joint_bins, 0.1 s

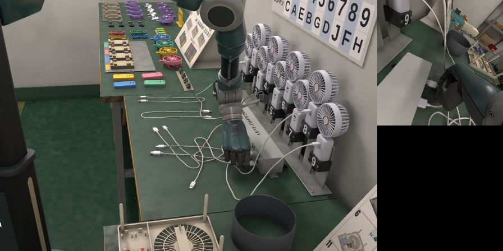R joints 35 74 -97 75 -107 65 0, 178 -582 812, 2 -14 -99, -95 -30 2, 0, tips 18 38 106, 20 52 108, 6 43 70, -10 41 62, -22 40 56. Torso joints 879. Base. Camera -738 -602 1470, 85 17 -51, 22 -97 4

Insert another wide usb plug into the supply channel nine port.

128 128 128 127 128 128 127 0 128 128 128 128 128 128 128 128 128 128 128 128 128 128 128 128 128 128 128
